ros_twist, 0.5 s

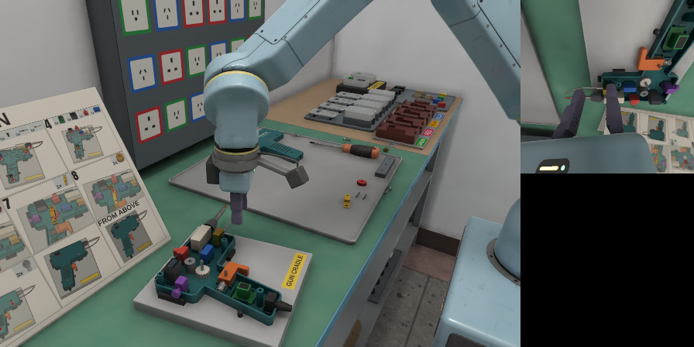R 491 282 87, 0 0 -100, -43 90 0, 33. Base. Camera 200 674 414, 48 -75 -46, -84 -55 1

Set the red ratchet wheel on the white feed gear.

twist: {linear: {x: -0.067, y: -0.256, z: 0.000}, angular: {x: 0.00, y: 0.00, z: -0.24}}
gripper: {position: 0.033}
cmd_vel: {linear: {x: 0.000, y: 0.000}, angular: {z: 0.000}}
